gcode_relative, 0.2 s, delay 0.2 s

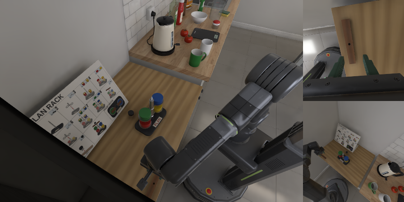R 181 542 79, 1 2 -100, 95 32 1, 46. Camera 76 671 757, 45 -42 -78, -67 -74 2

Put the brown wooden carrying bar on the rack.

G91 G1 X-3.0 Y2.9 Z-3.4 A-0.2 B0.0 C0.3 S46.3
